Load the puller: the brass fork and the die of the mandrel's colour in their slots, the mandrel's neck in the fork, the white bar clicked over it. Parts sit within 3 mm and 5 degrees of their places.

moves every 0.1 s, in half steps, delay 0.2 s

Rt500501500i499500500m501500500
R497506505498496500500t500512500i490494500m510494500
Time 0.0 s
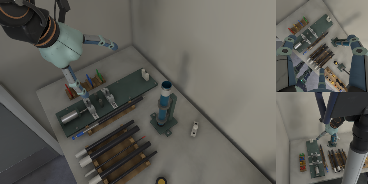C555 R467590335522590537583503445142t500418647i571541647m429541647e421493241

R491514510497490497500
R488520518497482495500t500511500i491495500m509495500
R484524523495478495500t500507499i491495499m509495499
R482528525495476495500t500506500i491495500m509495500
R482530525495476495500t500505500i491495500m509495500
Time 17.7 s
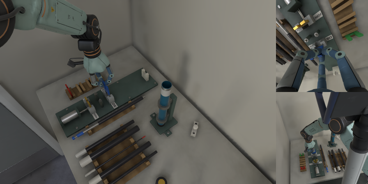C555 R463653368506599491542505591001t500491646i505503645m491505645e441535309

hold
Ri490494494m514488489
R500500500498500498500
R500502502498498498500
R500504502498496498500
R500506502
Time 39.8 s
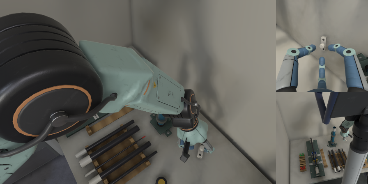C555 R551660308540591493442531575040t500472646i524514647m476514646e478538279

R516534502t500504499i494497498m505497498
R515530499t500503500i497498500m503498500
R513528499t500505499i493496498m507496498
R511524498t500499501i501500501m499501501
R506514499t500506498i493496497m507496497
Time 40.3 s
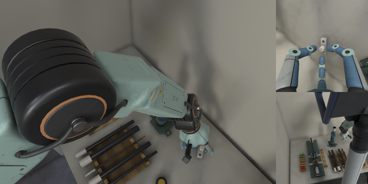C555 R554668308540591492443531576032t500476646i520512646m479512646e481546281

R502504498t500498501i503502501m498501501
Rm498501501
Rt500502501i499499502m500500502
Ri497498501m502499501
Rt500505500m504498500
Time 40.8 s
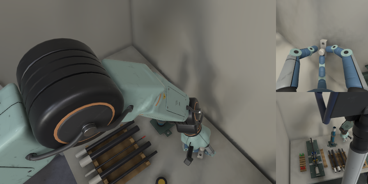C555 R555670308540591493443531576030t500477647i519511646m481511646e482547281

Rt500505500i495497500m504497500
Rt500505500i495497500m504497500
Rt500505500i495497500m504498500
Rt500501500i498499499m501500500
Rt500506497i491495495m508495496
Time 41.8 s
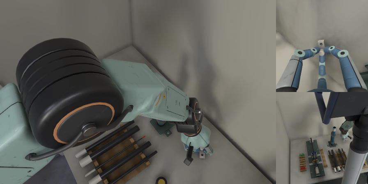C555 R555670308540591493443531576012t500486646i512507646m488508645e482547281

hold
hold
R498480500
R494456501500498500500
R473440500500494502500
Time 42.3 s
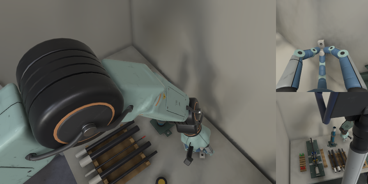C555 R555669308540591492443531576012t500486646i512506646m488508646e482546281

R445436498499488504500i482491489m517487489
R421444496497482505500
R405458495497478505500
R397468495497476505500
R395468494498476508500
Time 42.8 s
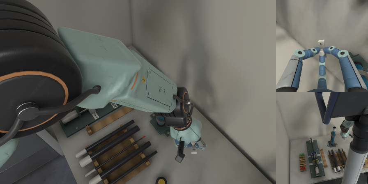C555 R542655307539592495435531569012t500486646i511507646m487508646e474532278

R394468496498476508500
R396468497496476507500
R394470506496476507500m517486488
R397474519498474508500
R401478537498474508500
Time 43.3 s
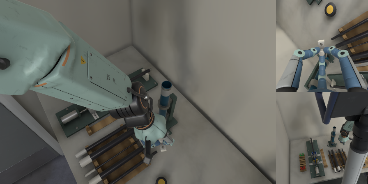C555 R511645306534594502418528550012t500486646i511507646m487508646e456513272

R408482553499474506500
R415488565499476506500
R417494573499476506500
R422500579499474504500
R428504580501474504500
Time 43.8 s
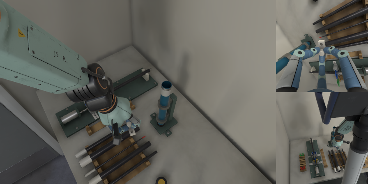C555 R487641320528596508408525529012t500486646i511507646m487507646e445508275

R432508583501476504500
R433508585502476502500
R433510585502476502500
R436510584502476502500
R441512577502478502500
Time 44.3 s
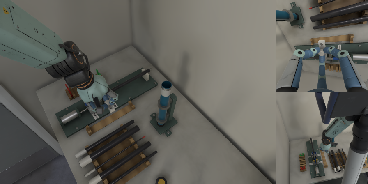C555 R468642343524596514403523508012t500486646i511507646m487507646e439512285

R453514563503482503500
R467522544503486503500
R480532524502492502500
R491534510
R497526503
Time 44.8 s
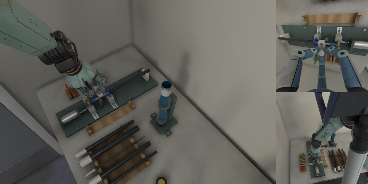C555 R456648357520596518402521493012t500486646i511507646m487507646e436518295

R500514500
hold
hold
hold
R502502500500502502500
R502502500500504502500
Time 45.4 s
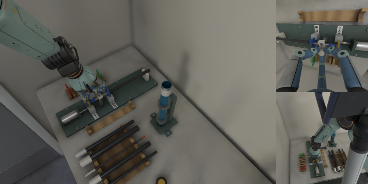C555 R456652358519596518402521493012t500486646i511507646m487507646e436520297

R500500498500504502500
R500500498500504502500
R500500498498504502500
R500500500498504502500
R500502500500504502500
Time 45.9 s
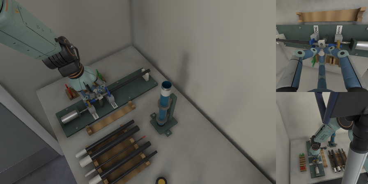C555 R456652358518597517402519496012t500486646i511507646m487507646e437520297

R500502500500506502500
R500500498500506502500
R500500498500504502500
R500500500500504502500
R500500500500504502500i483491490m517485488
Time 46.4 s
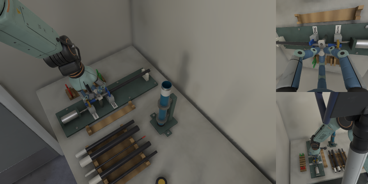C555 R456652357518597515402518500012t500486646i511507646m487507646e437520298

R500500500500504502500
R502500500498504502500
R502500500498504502500
R500500500500504502500
Rt499515492i485490490m519487487
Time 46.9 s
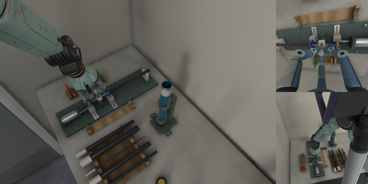C555 R456652357516598513401516504012t500486646i510507646m486506646e437521298

R500500498500502502500
hold
hold
hold
R498502502495496495500
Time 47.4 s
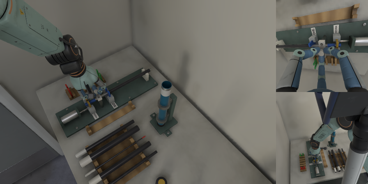C555 R456652357515598513401515506012t500486646i510507646m486506646e438521298

R495504503492492492500
R497504503
R500504502
R500506500
R500506500
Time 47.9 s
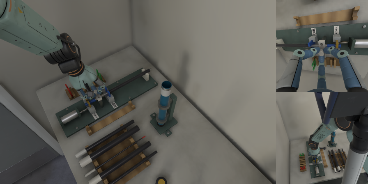C555 R456653357519598510402518502012t500486646i510507646m486506646e436522300

R500506500t499515492i486490491
R500506500
R500506500
R500506500
hold
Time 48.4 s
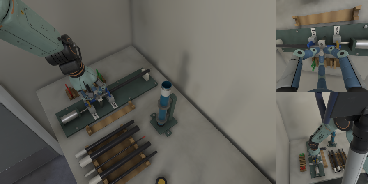C555 R456655357518598510402518502012t500486646i511506646m486506646e437523300

hold
hold
R500504500500498502500t499515492m519488487
R500508500t499515492
R500512500t499515492
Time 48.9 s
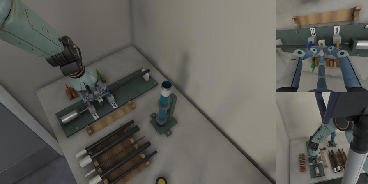C555 R456655357518598510402518502012t500486646i511506646m486506646e437524301

R500516500t499515492i486490491
R500522500t499515492
R500526500i483490489m519491489
R502526500
R502522500
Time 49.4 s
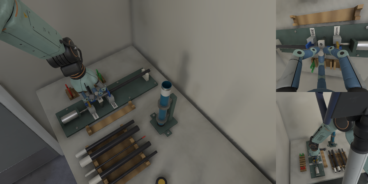C555 R456657357518598510402518501012t500484646i510505645m486505645e437524301

R502514500
R502506500
R500498500
R500492498
R500490500
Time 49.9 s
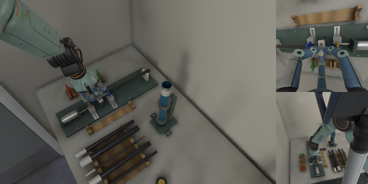C555 R456656357518598510402518501012t500485646i511506645m487506645e437524301

R500492500t500515493i482489488
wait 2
R500496500
R498498500t500511495i486491491m515491492
Rt500504498i495497497m505497497
Rt500499500i501501500m499501500
R500498500t500497500i503502500m497502500
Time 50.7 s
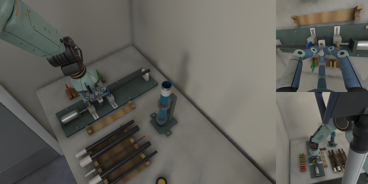C555 R456656357517598510402517501014t500485647i511506646m486507646e437524301

Rt500495500i504502500m496503500
Rt500491500i510506500m492505500
Rt500493500m494504501
Ri506504501
hold
hold
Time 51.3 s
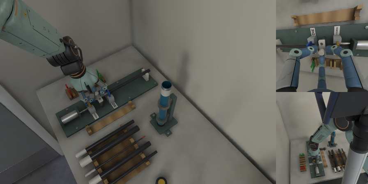C555 R456656357518598510402517501032t500476647i520512646m479512646e437524301

R498498498
R497484497
R495466497
R490448490
R486436482
R485436474
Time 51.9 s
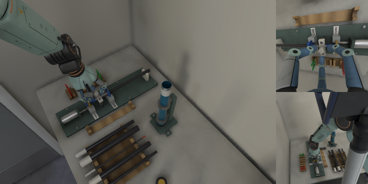C555 R455651357518598510402518501034t500475647i521513647m478512647e436519297

R486442472
R489458475
R492470480
R496486489
R498496498
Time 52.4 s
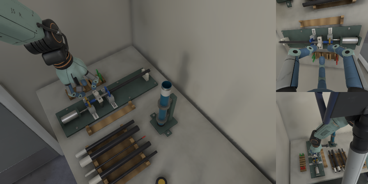C555 R452636350518598510402518501034t500475647i521513647m478512647e432509286

hold
hold
hold
hold
hold
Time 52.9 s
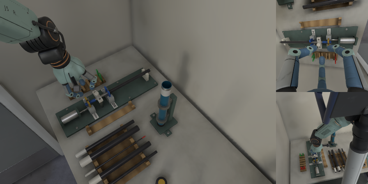C555 R451635349518598510402517501034t500475647i521513647m478512647e432509285

hold
hold
hold
hold
hold
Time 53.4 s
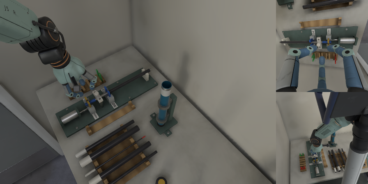C555 R451635349518598510402517501034t500475647i521513647m478512647e432509285

hold
hold
hold
hold
hold
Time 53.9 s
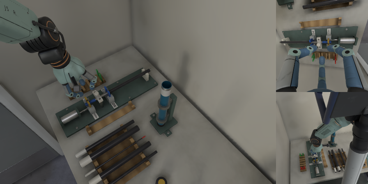C555 R451635349518598510402517501034t500475647i521513647m478512647e432509285

done
